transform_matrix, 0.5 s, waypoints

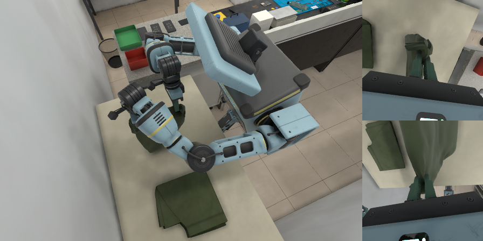R 375 -39 333, 2 26 -96, 0 -96 -26, 11. L 554 -42 343, 12 -18 -98, -3 -98 18, 7. Base. Camera 498 404 1041, -15 -46 -88, -93 36 -3
right matrix: 1.000 0.002 0.022 0.375 -0.003 -0.965 0.262 -0.039 0.021 -0.262 -0.965 0.333; gripper: 0.011
left matrix: 0.992 -0.033 0.119 0.554 -0.011 -0.984 -0.179 -0.042 0.123 0.177 -0.977 0.343; gripper: 0.007
base: 0.000 0.000 0.000

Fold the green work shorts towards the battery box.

right matrix: 1.000 0.002 0.022 0.373 -0.003 -0.965 0.262 -0.040 0.021 -0.262 -0.965 0.377; gripper: 0.006
left matrix: 0.992 -0.034 0.124 0.552 -0.011 -0.983 -0.182 -0.042 0.129 0.180 -0.975 0.388; gripper: 0.006
